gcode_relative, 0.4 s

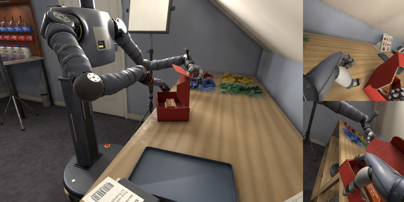R 400 83 827, 11 24 -96, 40 88 27, 96, tips 15 -12 123, 21 108 123, 4 106 125, -13 107 122, -28 105 102. L 571 276 898, -11 -86 -50, -99 13 0, 47, tips 15 -15 125, 21 -78 125, 4 -78 125, -13 -78 122, -28 -80 109. Base. Camera 684 -795 1177, -32 87 -39, 94 35 0

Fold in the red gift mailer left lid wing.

T1 G91 G1 X0.0 Y0.3 Z-4.6
T1 M100 (index) -0.6 -1.6 0.8
